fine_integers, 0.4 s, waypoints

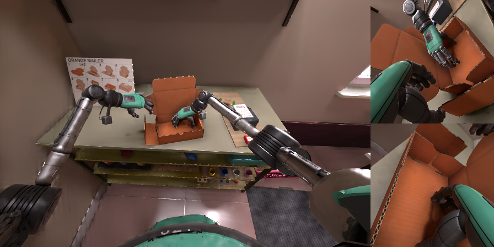R 581 -64 16, 1 0 -100, 19 98 1, 88, tips 15 -4 124, 21 96 126, 3 102 124, -12 96 122, -27 96 107. L 575 136 139, 35 -8 -93, -20 97 -16, 51, tips 15 -14 124, 21 -80 126, 4 -79 125, -12 -80 122, -27 -82 110. Base. Head -7 44. Camera 103 -10 549, 68 -9 -73, -12 -99 1
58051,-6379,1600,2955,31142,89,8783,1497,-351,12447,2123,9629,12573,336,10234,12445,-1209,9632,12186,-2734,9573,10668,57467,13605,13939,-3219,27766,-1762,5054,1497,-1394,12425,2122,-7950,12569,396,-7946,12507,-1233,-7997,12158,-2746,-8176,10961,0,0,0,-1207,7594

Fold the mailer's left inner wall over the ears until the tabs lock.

57862,-6856,-106,2985,31261,-294,7390,1526,501,12558,2086,9201,12647,367,9542,12574,-1205,9650,12184,-2769,9706,10590,57392,14246,11556,-2635,26766,-5891,8723,1490,456,12433,2125,-9848,12480,392,-9831,12512,-1238,-9855,12175,-2755,-9853,10552,1,-10,-4,-1128,7574
